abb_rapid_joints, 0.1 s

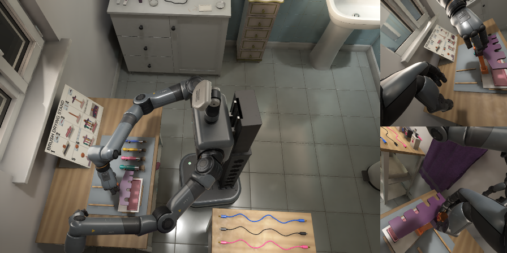R joints 80 11 -51 70 90 -76 -32, 544 205 232, 1 -1 -100, -18 98 -1, 22, tips 17 26 123, 25 64 124, 6 65 125, -14 43 57. L joints 60 55 -17 60 90 -97 -52, 661 374 276, -1 -1 -100, -44 90 0, 46, tips 17 -15 124, 26 -78 125, 6 -78 125, -13 -40 66. Torso joints 601. Base. Camera 204 591 1597, -4 -44 -90, -99 10 -1
T_ROB_R: MoveAbsJ [80.5,10.6,-50.9,69.9,90.0,-75.5,-31.9], vmax, fine, tool0;
T_ROB_R: g_MoveTo 21.9;
T_ROB_R: Set_thumb [16.7,26.2,123.3];
T_ROB_R: Set_index [25.1,64.5,124.5];
T_ROB_R: Set_middle [5.6,64.7,124.7];
T_ROB_R: Set_ring [-13.6,42.9,56.6];
T_ROB_L: MoveAbsJ [60.3,55.2,-17.0,60.2,89.7,-97.2,-51.9], vmax, fine, tool0;
T_ROB_L: g_MoveTo 46.0;
T_ROB_L: Set_thumb [16.6,-15.3,123.7];
T_ROB_L: Set_index [26.4,-77.8,124.7];
T_ROB_L: Set_middle [5.6,-77.8,124.7];
T_ROB_L: Set_ring [-13.1,-40.1,66.3];
Set_torso [601.0];
Set_base [0.0,0.0,0.0];

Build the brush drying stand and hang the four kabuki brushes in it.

T_ROB_R: MoveAbsJ [77.3,16.3,-56.4,84.5,74.0,-67.6,2.5], vmax, fine, tool0;
T_ROB_R: g_MoveTo 6.9;
T_ROB_R: Set_thumb [18.6,38.1,120.1];
T_ROB_R: Set_index [25.1,59.0,122.7];
T_ROB_R: Set_middle [5.6,59.3,123.0];
T_ROB_R: Set_ring [-13.5,42.9,56.6];
T_ROB_L: MoveAbsJ [60.3,55.2,-17.0,60.0,89.7,-97.2,-52.0], vmax, fine, tool0;
T_ROB_L: g_MoveTo 46.2;
T_ROB_L: Set_thumb [16.7,-14.9,123.6];
T_ROB_L: Set_index [26.6,-77.1,124.7];
T_ROB_L: Set_middle [5.6,-77.0,124.6];
T_ROB_L: Set_ring [-13.4,-40.1,65.8];
